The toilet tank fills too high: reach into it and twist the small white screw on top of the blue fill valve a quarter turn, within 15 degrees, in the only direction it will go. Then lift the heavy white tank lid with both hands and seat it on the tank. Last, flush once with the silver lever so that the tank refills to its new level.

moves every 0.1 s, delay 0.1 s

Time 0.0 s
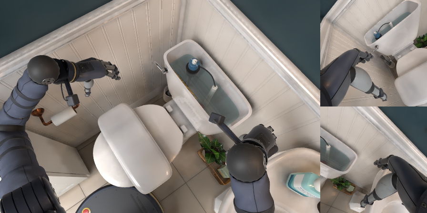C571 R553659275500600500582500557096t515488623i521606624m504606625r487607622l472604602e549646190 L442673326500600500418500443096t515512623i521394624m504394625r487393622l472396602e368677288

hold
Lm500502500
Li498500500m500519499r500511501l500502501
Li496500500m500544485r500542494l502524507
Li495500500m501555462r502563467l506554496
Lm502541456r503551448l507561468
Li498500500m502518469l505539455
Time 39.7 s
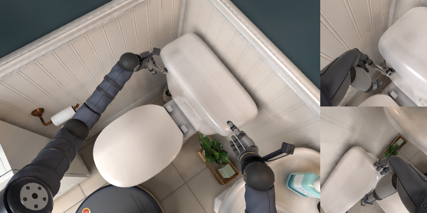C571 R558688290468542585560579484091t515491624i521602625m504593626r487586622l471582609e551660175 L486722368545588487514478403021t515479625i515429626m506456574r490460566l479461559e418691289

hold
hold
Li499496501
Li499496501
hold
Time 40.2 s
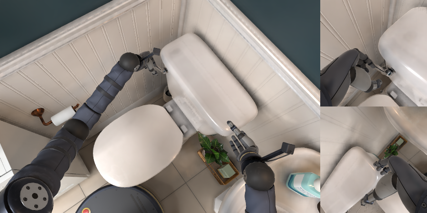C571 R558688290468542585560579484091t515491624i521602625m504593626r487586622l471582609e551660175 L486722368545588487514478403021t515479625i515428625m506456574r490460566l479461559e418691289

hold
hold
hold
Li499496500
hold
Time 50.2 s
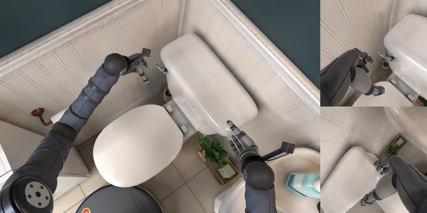C571 R558688291468542585560579484092t515491624i521604625m504593626r487586622l471582609e551660175 L477704353544588484514475404049t515497625i515409626m506456574r490460566l479461559e407691287

hold
hold
hold
hold
hold
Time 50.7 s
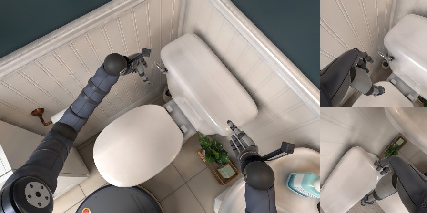C571 R558688291468542585560579484092t515491624i521604625m504593626r487586622l471582609e551660175 L477704353544588484514475404049t515497625i515409626m506456574r490460566l479461559e407691287

hold
hold
hold
hold
hold
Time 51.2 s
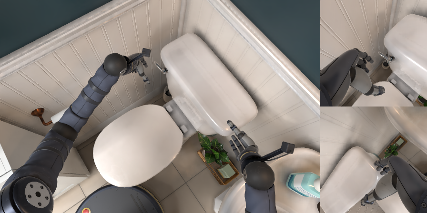C571 R558688291468542585560579484092t515491624i521604625m504593626r487586622l471582609e551660175 L477704353544588484514475404049t515497625i515409626m506456574r490460566l479461559e407691287

hold
hold
hold
hold
hold
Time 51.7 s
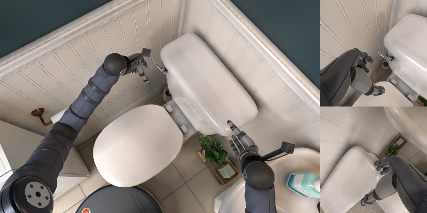C571 R558688291468542585560579484092t515491624i521604625m504593626r487586622l471582609e551660175 L477704353544588484514475404049t515497625i515409626m506456574r490460566l479461559e407691287

hold
hold
hold
hold
hold
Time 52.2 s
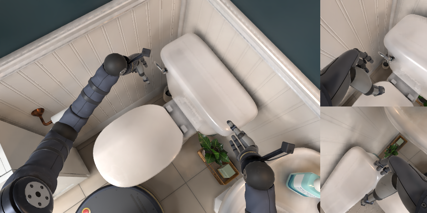C571 R558688291468542585560579484092t515491624i521604625m504593626r487586622l471582609e551660175 L477704353544588484514475404049t515497625i515409626m506456574r490460566l479461559e407691287

hold
hold
hold
hold
hold
